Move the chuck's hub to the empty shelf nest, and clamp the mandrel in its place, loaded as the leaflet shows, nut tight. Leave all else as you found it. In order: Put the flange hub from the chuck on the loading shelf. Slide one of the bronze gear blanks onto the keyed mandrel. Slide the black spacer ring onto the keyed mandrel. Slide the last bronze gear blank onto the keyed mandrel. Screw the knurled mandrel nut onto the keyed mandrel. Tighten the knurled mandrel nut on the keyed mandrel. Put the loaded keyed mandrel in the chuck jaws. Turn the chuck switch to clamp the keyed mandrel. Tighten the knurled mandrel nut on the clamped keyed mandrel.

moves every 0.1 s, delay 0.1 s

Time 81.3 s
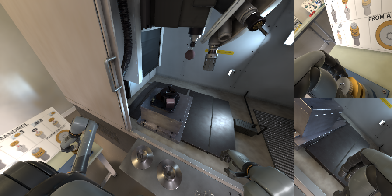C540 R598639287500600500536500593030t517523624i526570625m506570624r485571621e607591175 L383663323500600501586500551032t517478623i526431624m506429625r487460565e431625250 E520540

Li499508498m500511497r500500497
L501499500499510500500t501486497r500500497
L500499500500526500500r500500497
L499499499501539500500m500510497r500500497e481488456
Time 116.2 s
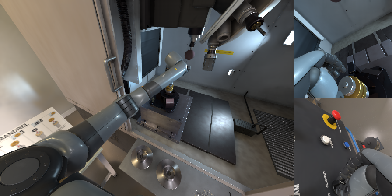C540 R708593195538519591553575462005t516536624i524555625m506559626r487550621e586583152 L546592406500600501484501401067t517495623i527412624m506412624r487460567e479572321 E520540

L497502503
hold
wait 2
Rt506515495i499493497m500488494 L498501501i500499500
Lt500504501i501494501m500496501r500501506
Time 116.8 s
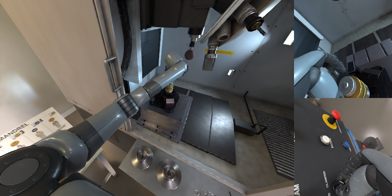C540 R708593195538519591553575462005t516536624i524555625m506559626r487550621e586583152 L545593406500600500484500401067t517495623i527412624m506412624r487460567e480571321 E520540

Lt500511500i501488501m500490501r500500526
Lt500515499i501488500m500485501r499474550
Lt501513498i501489498m500485499r495437547
Lm500490499r495434528
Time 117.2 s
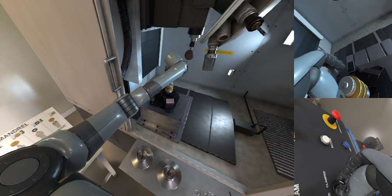C540 R708593195538519591554575462005t516536624i524555624m506559626r487550621e586583152 L545593406500600500484500401095t517509623i529398625m506398625r486438616e480571321 E520540

hold
hold
Rt505514495m500489495 Lm500501500r500497499
Rt503507498i500497499m500495498 L498500501500498500500t500499500i500501500m500501500r500501499
